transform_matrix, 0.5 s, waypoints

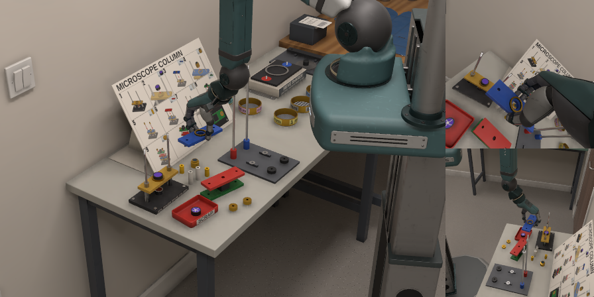R 445 -282 202, 0 -1 -100, 79 -61 0, 39, tips 15 19 124, 24 73 125, 6 72 125. Base. Camera 172 1423 1220, 10 -84 -53, -99 -12 0
matrix: 0.608 0.794 -0.004 0.445 0.794 -0.608 -0.006 -0.282 -0.007 0.001 -1.000 0.202; gripper: 0.039; thumb: 0.015 0.019 0.124; index: 0.024 0.073 0.125; middle: 0.006 0.072 0.125
base: 0.000 0.000 0.000

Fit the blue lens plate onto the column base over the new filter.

matrix: 0.480 0.877 -0.002 0.552 0.877 -0.480 -0.004 -0.254 -0.005 0.000 -1.000 0.232; gripper: 0.024; thumb: 0.015 0.037 0.120; index: 0.023 0.064 0.123; middle: 0.006 0.064 0.123
